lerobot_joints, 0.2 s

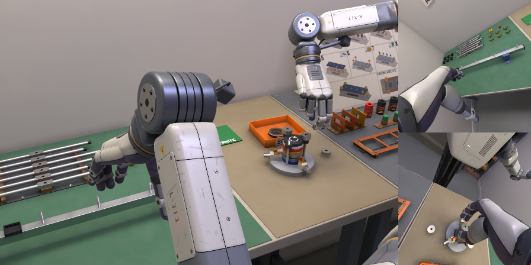R joints 109 35 -111 88 -37 86 80, 479 -133 124, 1 0 -100, -81 59 0, 29, tips 15 25 124, 24 69 125, 7 68 125, -10 40 66, -21 39 59. L joints 23 79 16 115 81 -97 22, 438 446 241, 0 0 -100, -100 0 0, 96, tips 15 12 123, 21 -106 124, 4 -106 125, -13 -107 122, -28 -104 102. Torso joints 628. Base. Camera -7 771 665, 61 -62 -50, -72 -70 -1
{"right_j1.pos": 109.0, "right_j2.pos": 35.4, "right_j3.pos": -111.0, "right_j4.pos": 87.5, "right_j5.pos": -37.4, "right_j6.pos": 86.2, "right_j7.pos": 79.9, "right_grip.pos": 30, "right_thumb_x.pos": 15.2, "right_thumb_y.pos": 24.7, "right_thumb_z.pos": 124.3, "right_index_x.pos": 24.1, "right_index_y.pos": 68.9, "right_index_z.pos": 125.2, "right_middle_x.pos": 6.7, "right_middle_y.pos": 68.4, "right_middle_z.pos": 125.1, "right_ring_x.pos": -9.6, "right_ring_y.pos": 40.1, "right_ring_z.pos": 65.9, "right_little_x.pos": -21.5, "right_little_y.pos": 39.4, "right_little_z.pos": 59.5, "left_j1.pos": 23.2, "left_j2.pos": 78.7, "left_j3.pos": 16.2, "left_j4.pos": 115.1, "left_j5.pos": 80.9, "left_j6.pos": -96.6, "left_j7.pos": 21.6, "left_grip.pos": 100, "left_thumb_x.pos": 15.0, "left_thumb_y.pos": 12.0, "left_thumb_z.pos": 123.1, "left_index_x.pos": 21.1, "left_index_y.pos": -105.7, "left_index_z.pos": 124.2, "left_middle_x.pos": 4.0, "left_middle_y.pos": -106.2, "left_middle_z.pos": 125.3, "left_ring_x.pos": -12.5, "left_ring_y.pos": -106.9, "left_ring_z.pos": 121.5, "left_little_x.pos": -28.1, "left_little_y.pos": -104.4, "left_little_z.pos": 102.2, "t1.pos": 627.7, "forward.pos": 0.0, "left.pos": 0.0, "turn_left.pos": 0.0}

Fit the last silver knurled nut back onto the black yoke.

{"right_j1.pos": 107.1, "right_j2.pos": 29.5, "right_j3.pos": -110.7, "right_j4.pos": 83.5, "right_j5.pos": -42.1, "right_j6.pos": 99.4, "right_j7.pos": 59.2, "right_grip.pos": 30, "right_thumb_x.pos": 15.3, "right_thumb_y.pos": 24.1, "right_thumb_z.pos": 124.0, "right_index_x.pos": 24.1, "right_index_y.pos": 69.4, "right_index_z.pos": 125.0, "right_middle_x.pos": 6.7, "right_middle_y.pos": 68.4, "right_middle_z.pos": 125.1, "right_ring_x.pos": -9.7, "right_ring_y.pos": 40.3, "right_ring_z.pos": 66.0, "right_little_x.pos": -21.3, "right_little_y.pos": 39.4, "right_little_z.pos": 59.1, "left_j1.pos": 23.1, "left_j2.pos": 78.5, "left_j3.pos": 16.5, "left_j4.pos": 115.2, "left_j5.pos": 80.8, "left_j6.pos": -96.7, "left_j7.pos": 21.6, "left_grip.pos": 100, "left_thumb_x.pos": 15.0, "left_thumb_y.pos": 12.0, "left_thumb_z.pos": 123.1, "left_index_x.pos": 21.1, "left_index_y.pos": -105.6, "left_index_z.pos": 124.2, "left_middle_x.pos": 3.9, "left_middle_y.pos": -106.2, "left_middle_z.pos": 125.3, "left_ring_x.pos": -12.6, "left_ring_y.pos": -106.9, "left_ring_z.pos": 121.5, "left_little_x.pos": -28.2, "left_little_y.pos": -104.4, "left_little_z.pos": 102.2, "t1.pos": 628.1, "forward.pos": -0.1, "left.pos": -0.2, "turn_left.pos": 0.0}
